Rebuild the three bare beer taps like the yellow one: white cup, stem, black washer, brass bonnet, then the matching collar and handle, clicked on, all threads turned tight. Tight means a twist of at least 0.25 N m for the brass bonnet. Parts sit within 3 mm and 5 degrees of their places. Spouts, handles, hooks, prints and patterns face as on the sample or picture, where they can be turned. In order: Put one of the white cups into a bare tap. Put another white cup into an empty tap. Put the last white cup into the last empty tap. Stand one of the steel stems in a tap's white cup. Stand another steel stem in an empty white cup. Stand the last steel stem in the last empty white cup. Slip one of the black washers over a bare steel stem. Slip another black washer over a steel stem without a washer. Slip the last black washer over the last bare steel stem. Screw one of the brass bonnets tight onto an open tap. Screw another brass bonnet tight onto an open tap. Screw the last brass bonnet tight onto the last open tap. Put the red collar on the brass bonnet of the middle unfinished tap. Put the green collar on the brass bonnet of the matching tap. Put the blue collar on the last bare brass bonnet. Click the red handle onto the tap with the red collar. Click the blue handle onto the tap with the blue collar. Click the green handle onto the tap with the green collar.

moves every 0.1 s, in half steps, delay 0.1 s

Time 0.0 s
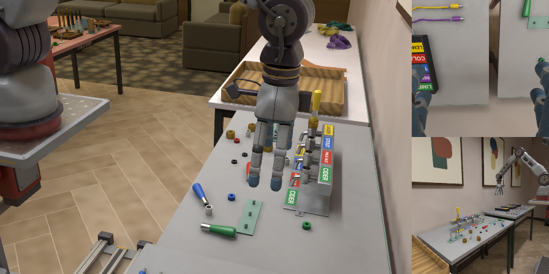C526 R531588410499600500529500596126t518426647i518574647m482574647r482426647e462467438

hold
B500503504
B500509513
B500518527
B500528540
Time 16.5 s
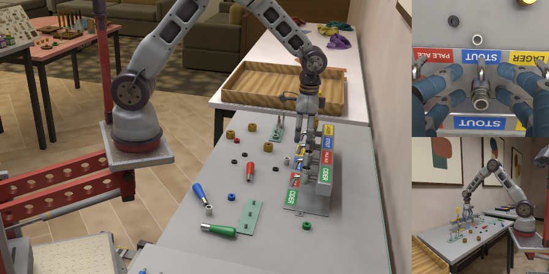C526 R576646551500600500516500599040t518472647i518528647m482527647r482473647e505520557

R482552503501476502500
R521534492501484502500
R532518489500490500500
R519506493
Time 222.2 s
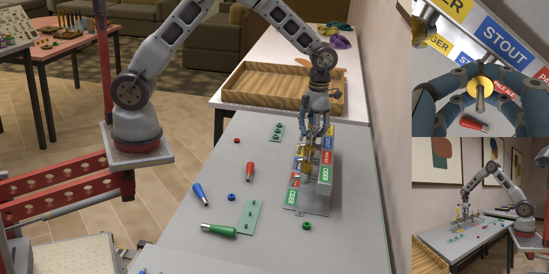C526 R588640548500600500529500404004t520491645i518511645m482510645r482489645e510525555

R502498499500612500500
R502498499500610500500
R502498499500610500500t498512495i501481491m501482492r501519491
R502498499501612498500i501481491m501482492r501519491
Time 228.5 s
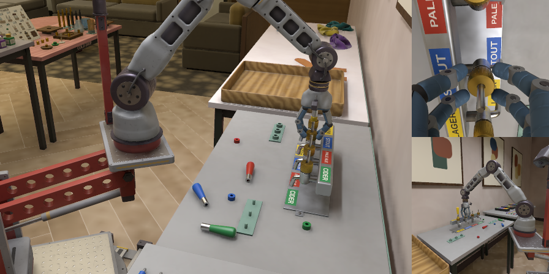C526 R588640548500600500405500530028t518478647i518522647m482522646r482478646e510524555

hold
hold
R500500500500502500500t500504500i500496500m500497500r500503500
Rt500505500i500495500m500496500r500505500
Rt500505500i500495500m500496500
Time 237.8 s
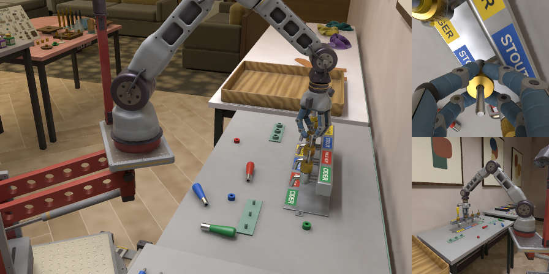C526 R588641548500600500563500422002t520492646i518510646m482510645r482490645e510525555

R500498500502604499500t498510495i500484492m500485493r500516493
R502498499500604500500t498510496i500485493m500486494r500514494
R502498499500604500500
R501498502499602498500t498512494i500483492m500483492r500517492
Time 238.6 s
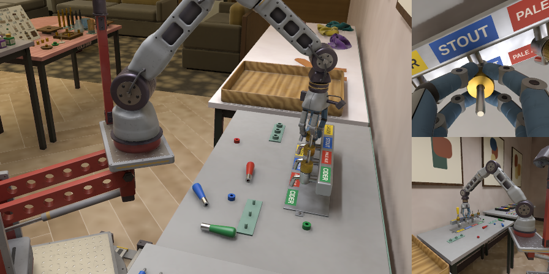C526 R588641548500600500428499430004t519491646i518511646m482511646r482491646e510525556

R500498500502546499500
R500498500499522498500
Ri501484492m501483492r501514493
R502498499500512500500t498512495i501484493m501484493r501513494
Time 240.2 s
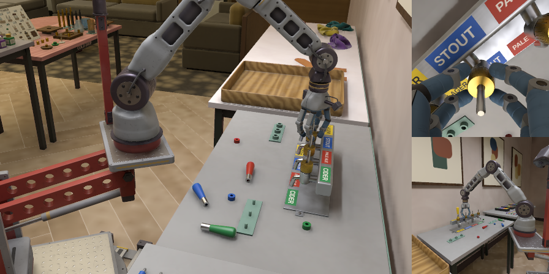C526 R588641548500600500418500442026t519479646i518520646m482521646r482480646e510525556

R491478505i500507500m500508500r500493500
R480460512500496500500i500502501m500502501r500498501
R456460529500478500500
R433474545500458500500m500499500
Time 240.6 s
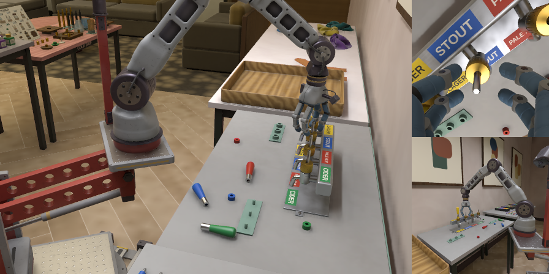C526 R583634551500600500422500437044t518471647i518530647m482530647r482470646e504520557

R423490552500442500500i500499500
R425506552500432500500
R426516549500426500500
R428522549500424500500
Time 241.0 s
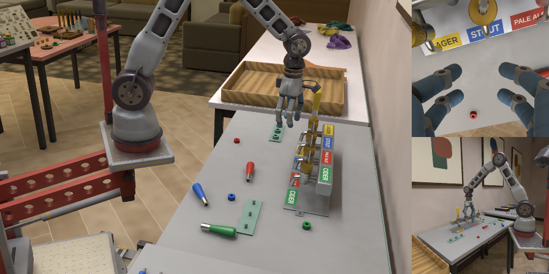C526 R567634563501600500462500408043t518471647i518530647m482529646r482470647e492513562

R430526548499426502500
R430530546499426502500
R430532546500426500500
R432534546502426499500
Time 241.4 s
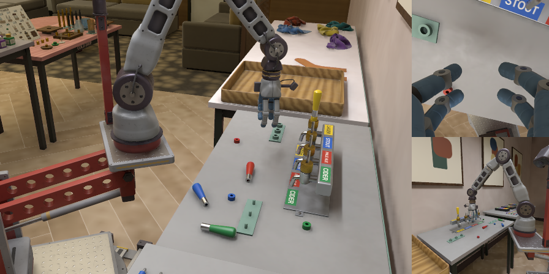C526 R551641573501600499518499402043t518471647i518530647m482529646r482470647e485510566

R433538545501426502500
R435542545501426502500
R437548542500430500500
R440552539500436500500
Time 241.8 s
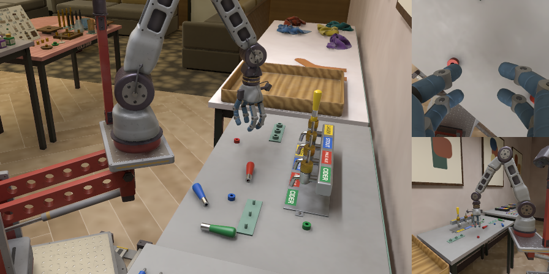C526 R537650582500600500567499426043t518471647i518530647m482529646r482470647e484510571

R455550531500456500500
R470542521500480500500
R486524508502494501500
R496508501502498501500
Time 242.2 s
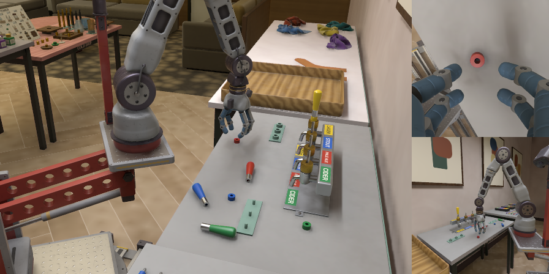C526 R529659587500600500581500442043t518471647i518530647m482529646r482470647e488512575

hold
hold
R500518500t500504500i500496500m500497500r500504500
R498538501t500507500i500493500m500493500r500507500
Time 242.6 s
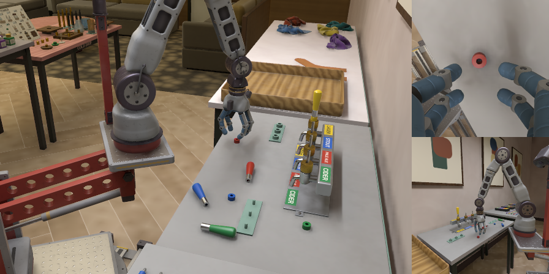C526 R529660587500600500581500442042t518471647i518529647m482529646r482470647e489512575

R498544501t500510500i500490500m500490500r500510500
R500538500t500511500i500489500m500489500r500511500
R500524500t500501500i500498500m500498500r500503500
Rt500505498i500493498m500493498r500507498
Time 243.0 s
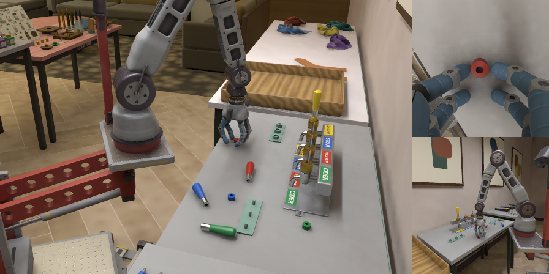C526 R529668587500600500581500442021t518482647i518519647m482519647r482481647e497517577

Rt500509497i500487496m500488496r500512496
Rt500513496i500483494m500484494r500516494
Rt500510497i500486495m500488496r500512496
Rt500510497i500486495
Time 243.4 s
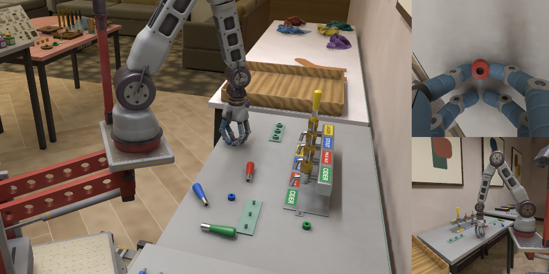C526 R529668587500600500581500442016t518484646i518516646m482508642r482492642e497517577

hold
hold
Rt500510496
hold
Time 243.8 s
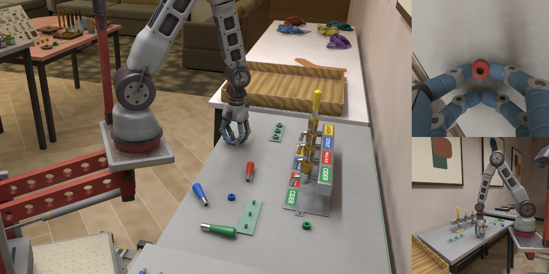C526 R529668587500600500581500442016t518485646i518516646m482507642r482493642e497517577

R500498500
R500490500
R502480499
R508464492
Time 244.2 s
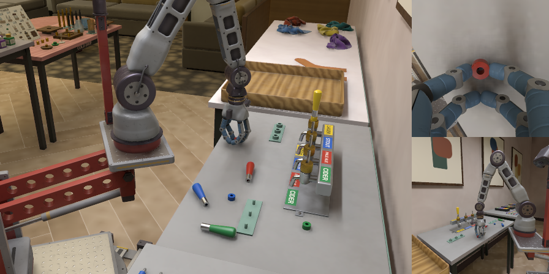C526 R529666587500600500581500442016t518485646i518516646m482507642r482493642e495515576

R517450479498498501500
R534434456498486501500
R547424435500470500500
R555426427500450500500
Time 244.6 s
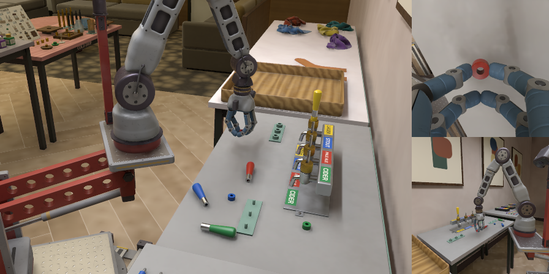C526 R535654580500600500586500448016t518485646i518516646m482507642r482493642e488511572

R559434426498432501500
R560442424498422501500
R560444424498420499500
R560448424498422499500
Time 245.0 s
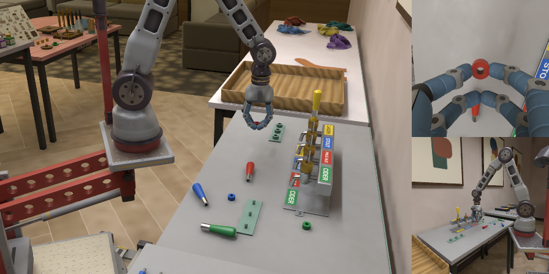C526 R549639562500600500600500504016t518485646i518516646m482507642r482493642e482509562

R560450424498422501500
R564454422498422501500
R566456422500420500500
R568460421500420500500
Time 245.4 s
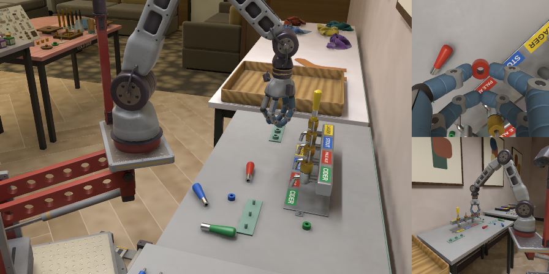C526 R563628545500600501580500560016t518485646i518516646m482507642r482493642e487511556

R568464421498422499500
R570472423498428499500
R573480426498436501500
R563496441498456501500
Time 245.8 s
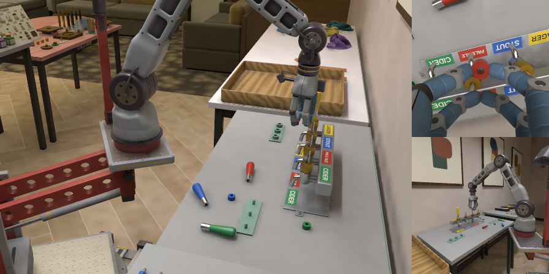C526 R577622530500600501543500590016t518485646i518516646m482507642r482493642e494514550

R548508462499478498500
R526510482
hold
R500500500
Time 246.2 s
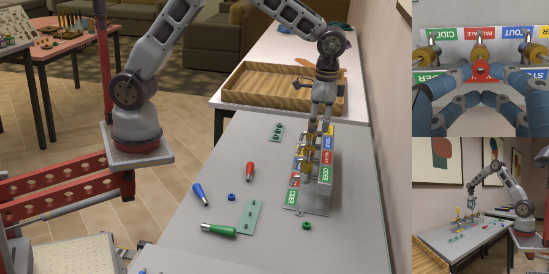C526 R585623523500600501529499596016t518485646i518516646m482507642r482493642e502520545

hold
hold
R500506500
R502512499
R502516499
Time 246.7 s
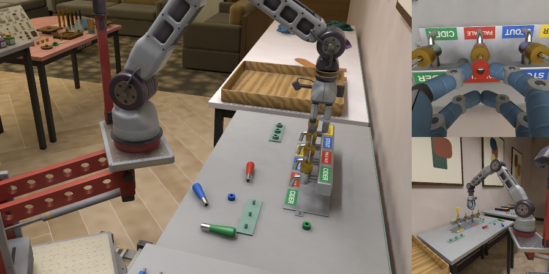C526 R585624523500600500529500596016t518485646i518516646m482507642r482493642e503521545

R502516499
R500522500
R500530500
R500538500
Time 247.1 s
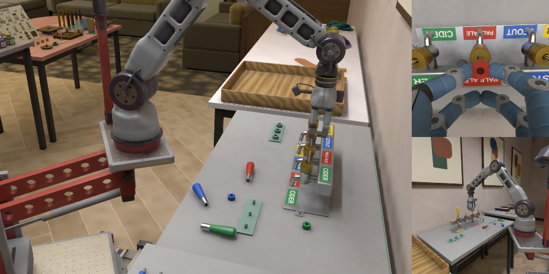C526 R586629522500600500529500596016t518485646i518516646m482507642r482493642e505522545

R500538500
R500528500
R500518500
hold
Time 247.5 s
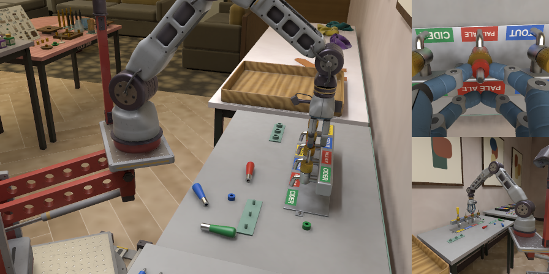C526 R585636522500600500529500596016t518485646i518516646m482507642r482493642e507524544

hold
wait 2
Rt500508497i500489496m500498499r500503499
Rt500503499i500496499m500499500r500501500
Rt500499500i500501500m500501500r500499500
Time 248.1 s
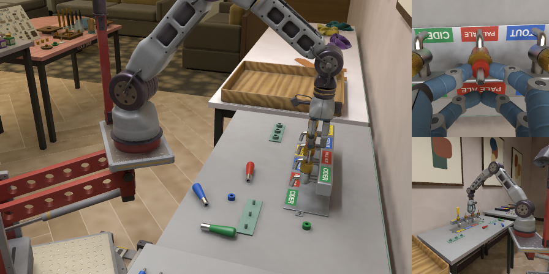C526 R586636522500600500529500596016t518485646i518517646m482507642r482493643e507524544

hold
Rt500499500i500501500m500501500r500499500
Rt500499500m500501500r500499500
Rt500497500i500503500m500503500r500497500
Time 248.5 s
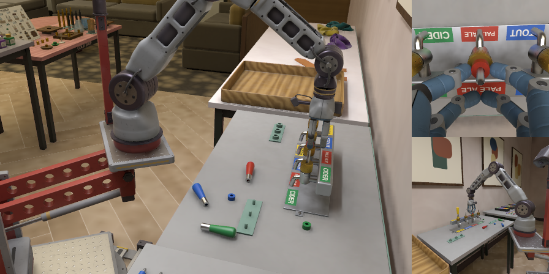C526 R586636522500600500529500596020t518483647i518519646m482508643r482492643e507524544

Rt500493500i500506500m500510502r500490502
Rt500491500i500510500m500516503r500484503
Rt500490500i500510500m500517503r500483503
Rt500494500i500506500m500513502r500487502
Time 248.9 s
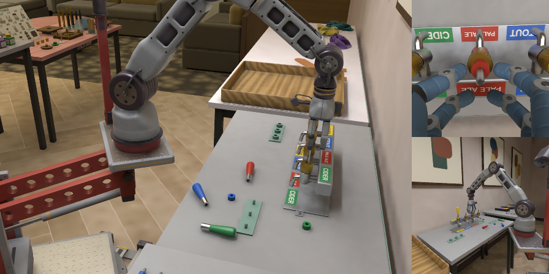C526 R586636522500600500529500596037t518474647i518527647m482521645r482479645e507524544

Rr500492501
Rm500504501
hold
R500496500
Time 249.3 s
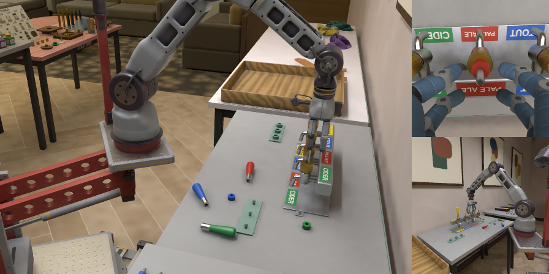C526 R586636522500600500529500596042t518471647i518529647m482529646r482471646e507524544

R499472498m500501500
R497444490500502500500
R491418467500508500500
R486408442501514502500
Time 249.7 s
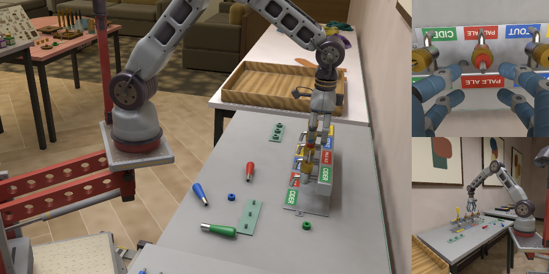C526 R585625519501600500531500595042t518471647i518529647m482529647r482471646e503521544

R480422410501522502500
R475454386500526500500
R472492375500528500500
R472526375500528500500
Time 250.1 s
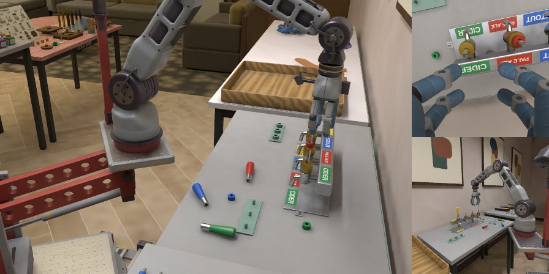C526 R580614496500600501548499587043t518471647i518529647m482530646r482471646e499521535

R475558385498528501500
R476578397498528501500
R481598414498528501500
R485612429498528501500
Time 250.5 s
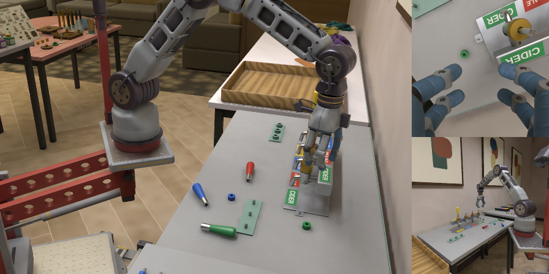C526 R575630473500600500566500575043t518471647i518529647m482530646r482471646e503529522

R491620451500526500500
R493616467500522500500
R495594483498514501500
R498568492498506499500
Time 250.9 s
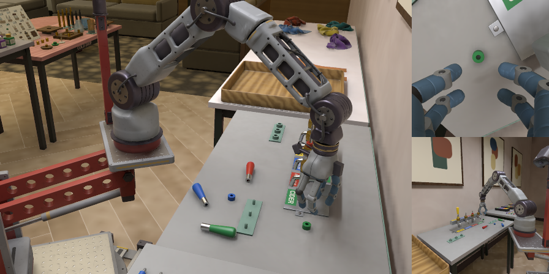C526 R573654465499600501577500564043t518471647i518529647m482530646r482471646e510540513

R499534498
R500510500
R500500500500500500500
hold
R500502500t500502500i500498500m500498500r500501500
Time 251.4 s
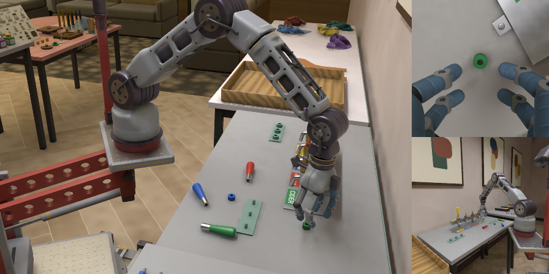C526 R573659465500600500578500563043t518471647i518529647m482530646r482471646e511542512

R502518499t500505500i500495500m500495500r500505500
R502536499t500509500i500492500m500492500r500508500
R502542499t500511500i500489500m500489500r500511500
R502538499t500511500i500488500m500488500r500511500
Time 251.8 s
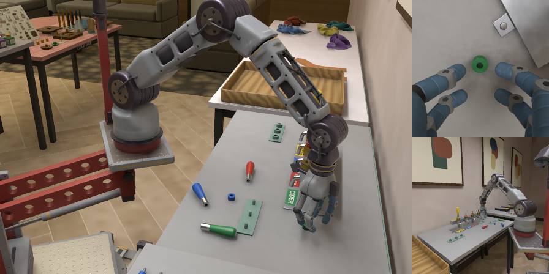C526 R573665465500600500578500563027t518479647i518522647m482523647r482478646e513545510

R500524500t500503499i500496499m500496499r500504499
R500506500t500507498i500490497m500491497r500509497
Rt500510496i500486494m500488495r500512495
Ri500486495m500487495r500513496
